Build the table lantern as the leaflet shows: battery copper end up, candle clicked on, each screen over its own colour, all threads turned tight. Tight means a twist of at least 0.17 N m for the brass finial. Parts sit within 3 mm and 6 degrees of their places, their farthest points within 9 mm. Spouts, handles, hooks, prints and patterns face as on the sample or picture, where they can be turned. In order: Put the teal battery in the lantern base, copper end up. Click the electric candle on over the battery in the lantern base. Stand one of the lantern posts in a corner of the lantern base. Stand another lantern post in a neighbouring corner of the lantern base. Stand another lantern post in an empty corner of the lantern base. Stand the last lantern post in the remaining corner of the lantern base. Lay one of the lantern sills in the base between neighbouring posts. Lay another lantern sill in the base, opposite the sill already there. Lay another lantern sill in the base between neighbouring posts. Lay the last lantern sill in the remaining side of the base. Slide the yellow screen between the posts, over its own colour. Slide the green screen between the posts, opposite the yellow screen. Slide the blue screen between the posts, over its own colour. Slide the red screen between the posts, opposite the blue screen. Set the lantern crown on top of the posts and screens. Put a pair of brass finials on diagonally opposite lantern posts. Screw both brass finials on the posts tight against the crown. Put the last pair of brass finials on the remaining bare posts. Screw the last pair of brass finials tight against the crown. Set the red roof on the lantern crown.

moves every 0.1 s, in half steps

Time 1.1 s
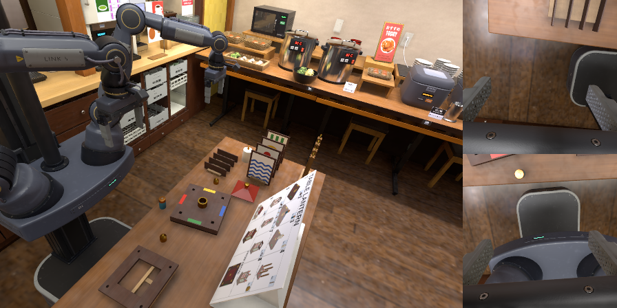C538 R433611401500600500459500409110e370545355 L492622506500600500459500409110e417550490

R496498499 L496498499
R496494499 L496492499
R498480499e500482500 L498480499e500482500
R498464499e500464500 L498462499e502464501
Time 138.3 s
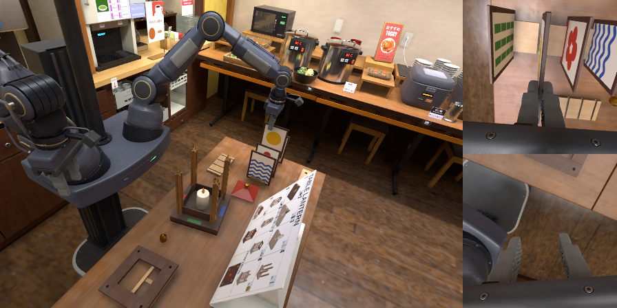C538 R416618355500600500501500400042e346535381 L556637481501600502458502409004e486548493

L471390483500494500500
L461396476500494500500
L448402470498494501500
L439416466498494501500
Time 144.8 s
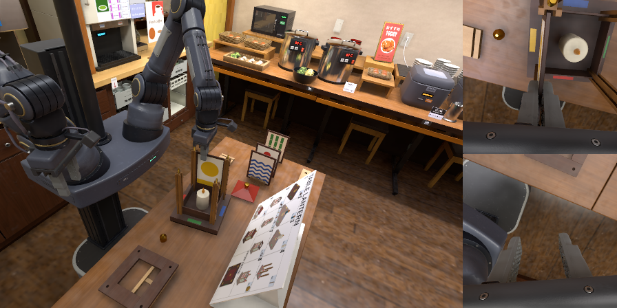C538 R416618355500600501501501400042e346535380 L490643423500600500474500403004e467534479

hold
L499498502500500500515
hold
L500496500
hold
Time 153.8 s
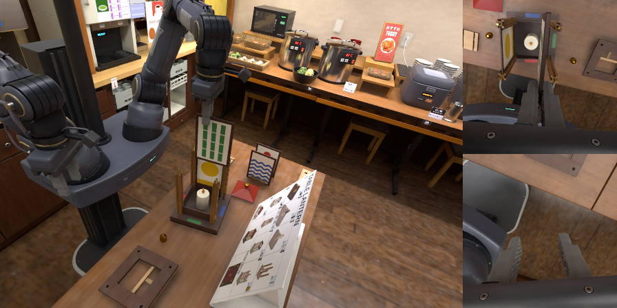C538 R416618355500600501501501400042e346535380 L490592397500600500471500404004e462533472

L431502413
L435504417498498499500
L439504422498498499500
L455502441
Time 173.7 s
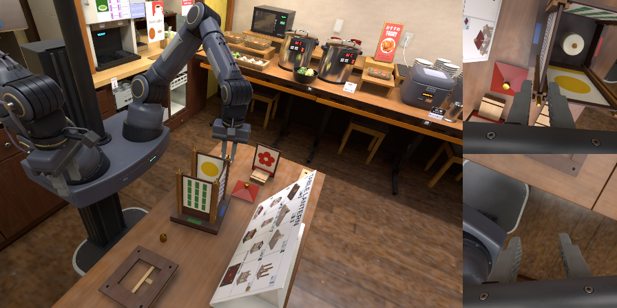C538 R416618355500600501501501400042e346535380 L512629412500600499401500511018e479542478

L536468556501464498500
L539478559500462500500
L540490562500462500500
L540498564500462500500
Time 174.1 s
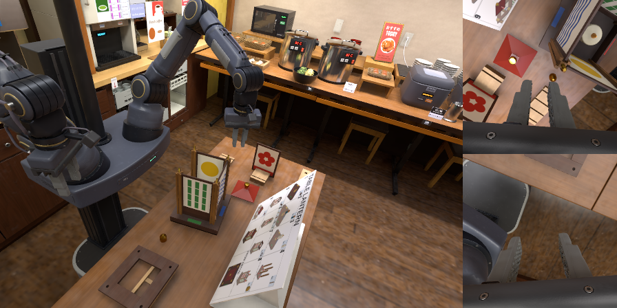C538 R416618355500600501501501400042e346535380 L520624424501600500401501484018e476540484

L540504564501462498500
L538508563501464498500
L539510561500464500500
L539512561500464500500
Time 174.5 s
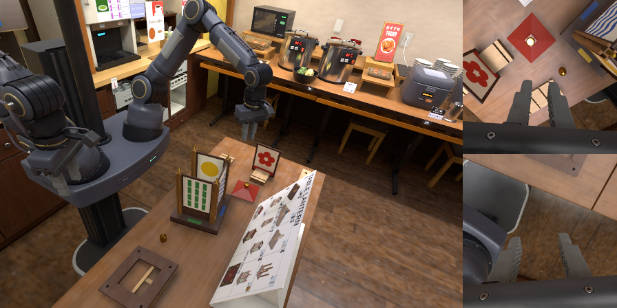C538 R416618355500600501501501400042e346535380 L529626437501600500409501457018e476540488

L539514561501464498500
L539516561502464499500
L537516559502464501500
L539518561500462500500
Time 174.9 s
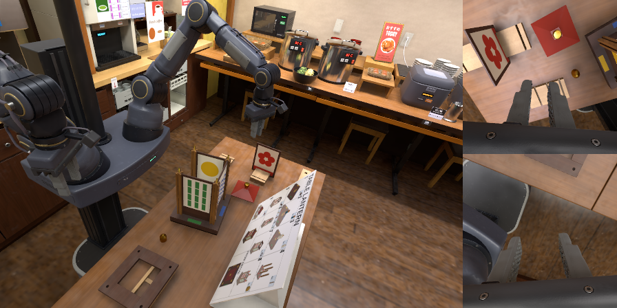C538 R416618355500600501501501400042e346535380 L538629450501600501424502435018e478541491

L539516561501462498500
L537516561501464498500
L534516556501466498500
L531516551500468500500
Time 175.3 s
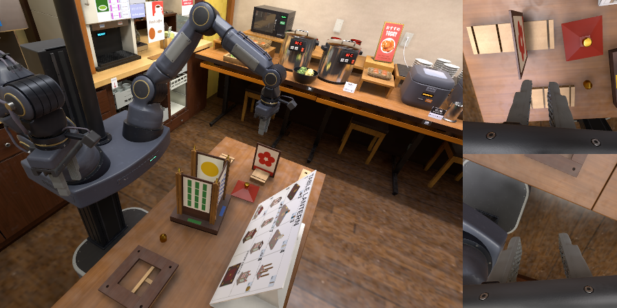C538 R416618355500600501501501400042e346535380 L546633462501600502444502417018e480543492

L526514541500476500500
L517508528500484500500
L506502514
hold
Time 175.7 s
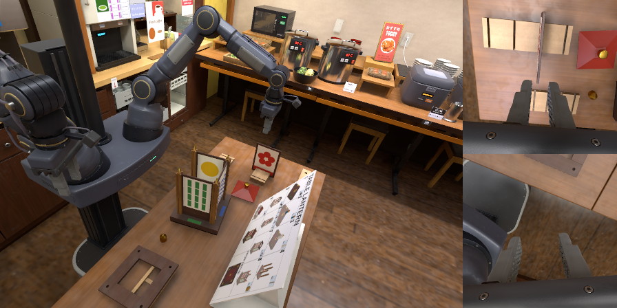C538 R416618355500600501501501400042e346535380 L550635468501600502456502410018e483545493

hold
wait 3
L496498499
hold
hold
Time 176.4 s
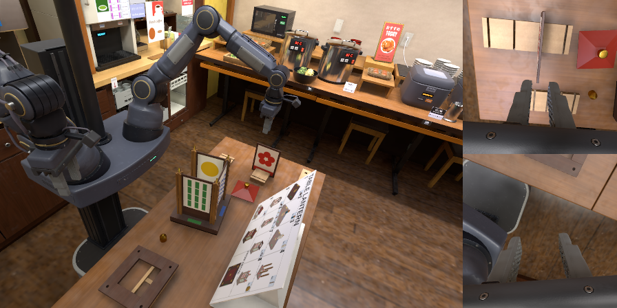C538 R416618355500600501501501400042e346535380 L550635468501600502456502410018e483545493

hold
L500518500e509508505
L500538500
L502554501500498500500
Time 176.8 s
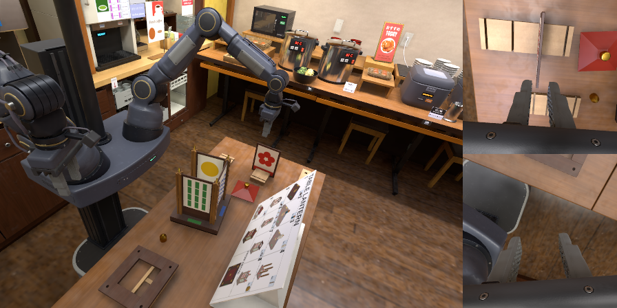C538 R416618355500600501501501400042e346535380 L551641468501600502456502410018e484547493

L501558502
L499554502
L499544502
L499536502
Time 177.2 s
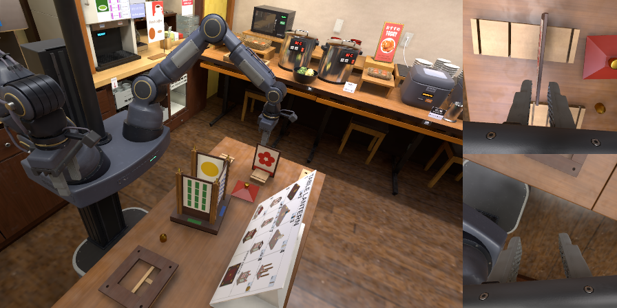C538 R416618355500600501501501400042e346535380 L551652468501600502456502410018e489551492

L499536502500500500488
L498532501
L498530499
L498518501
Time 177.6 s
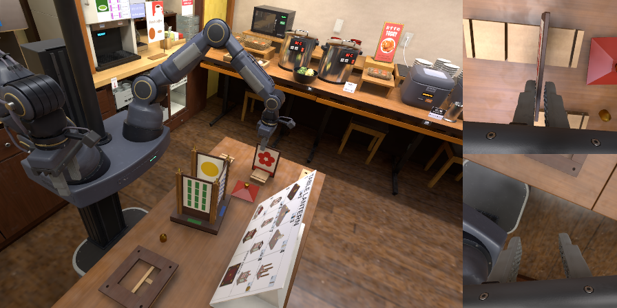C538 R416618355500600501501501400042e346535380 L551659468500600502456502410004e492554492

hold
hold
L498500499
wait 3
L498498499
L498482499
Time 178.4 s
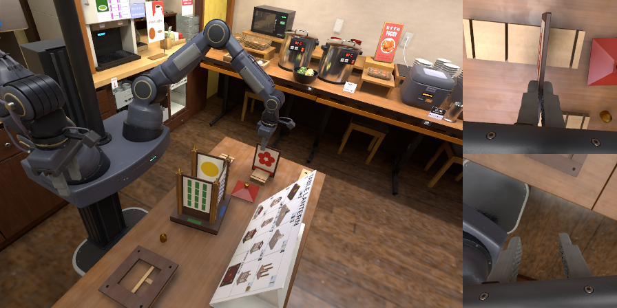C538 R416618355500600501501501400042e346535380 L551659468500600502456502410004e492554491

L496464499
L494448498498504499500
L487438494500510500500
L471430485500520500500
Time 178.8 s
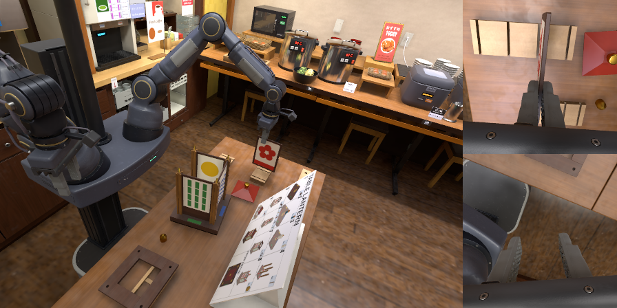C538 R416618355500600500501500400042e346535381 L549647467501600502452502412004e488550493

L453424476500528500500
L439420472500532500500
L434422470500534500500
L433422466500536500500
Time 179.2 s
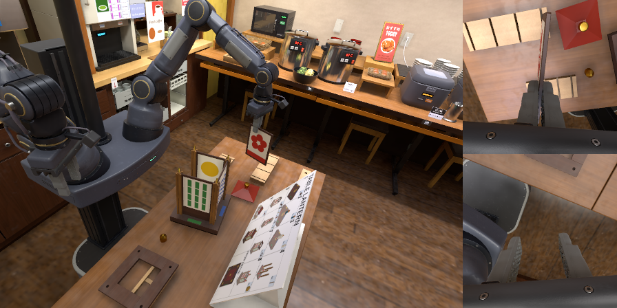C538 R416618355500600501501501400042e346535380 L537631461502600501432502427004e476540495

L431422465499534502500
L428424467499534502500
L426424466498536501500
L425428464499536502500
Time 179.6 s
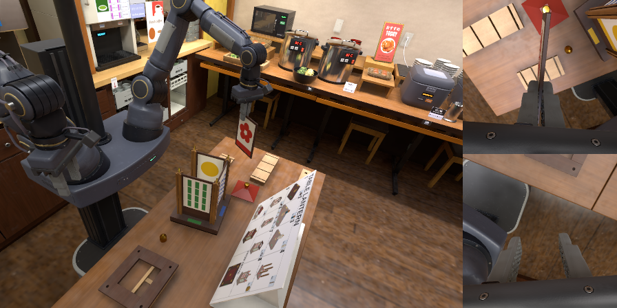C538 R416618355500600501501501400042e346535380 L522615454501600500415501447004e463534499

L423428463500534500500
L421434463500534500500
L417438462499536502500
L414444458499536502500
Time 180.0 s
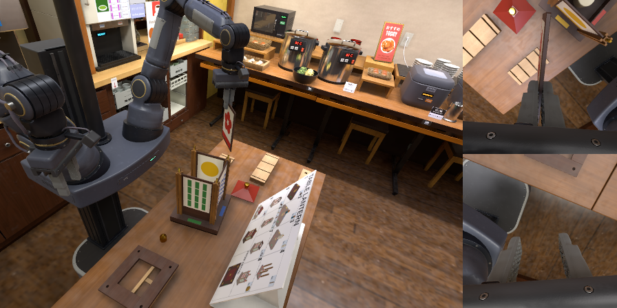C538 R416618355500600501501501400042e346535380 L504601446501600500404501471004e453531503

L411450455499536502500
L409460455499534502500
L407468454499534502500
L403476453500536500500
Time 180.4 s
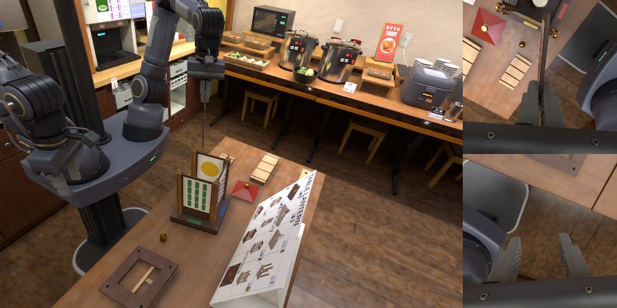C538 R416618355500600501501501400042e346535380 L485593436501600500400501496004e448530505

L403486453499536502500
L405494454499534502500
L416502459499530502500
L434506468499524502500
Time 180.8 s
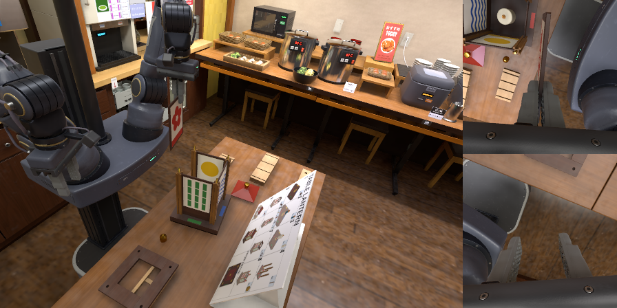C538 R416618355500600501501501400042e346535380 L466592427500600500402500521004e448530503

L454506478500516500500
L478504491500508500500
L492502498
hold
hold
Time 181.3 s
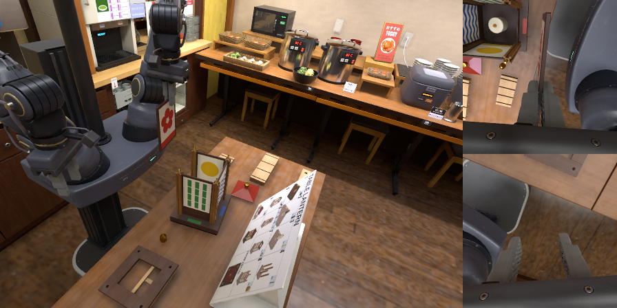C538 R416618355500600501501501400042e346535380 L462593425500600500403500526004e449530502

hold
hold
L501500502
hold
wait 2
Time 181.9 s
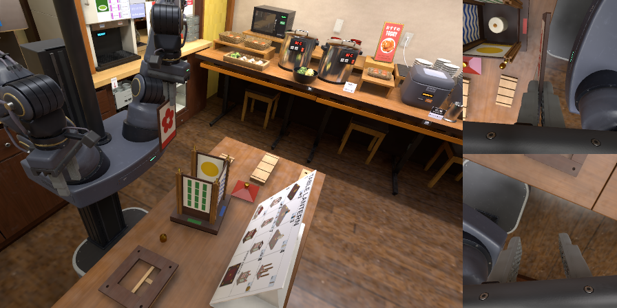C538 R416618355500600501501501400042e346535380 L462593425500600500403500526004e449530502

L514502496
L531504488
L551508475
L563510468
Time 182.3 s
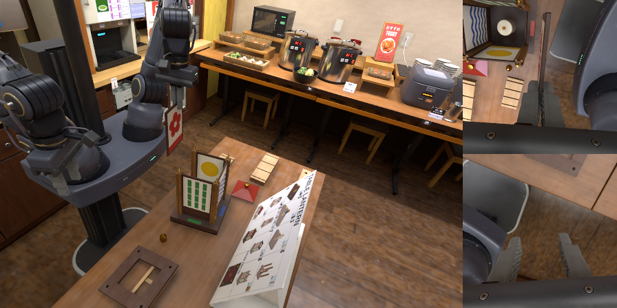C538 R416618355500600500501500400042e346535380 L470594421500600500403500526004e452530498

L558510471
L545512480
L529516487
L514518494
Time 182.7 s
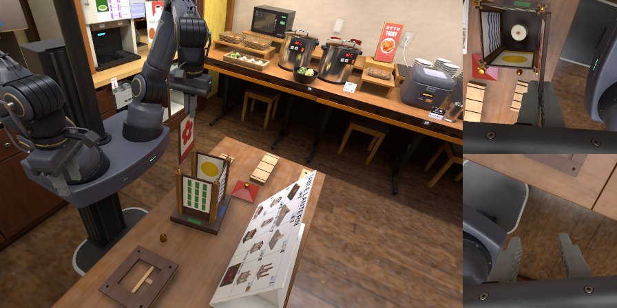C538 R416618355500600501501501400042e346535380 L479598416500600500403500526004e459531492

L504522499
L499524502
L498516501
hold
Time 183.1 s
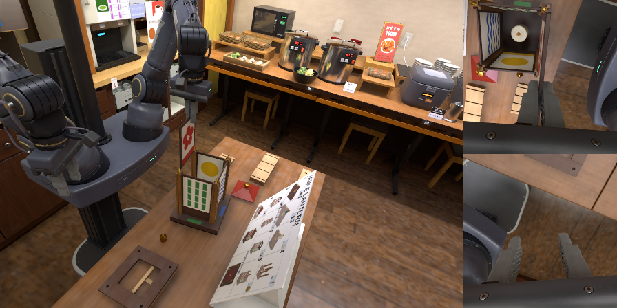C538 R416618355500600501501501400042e346535380 L479602416500600500403500526004e460531491

hold
hold
L499502502500498500500
L499504502
L499510502
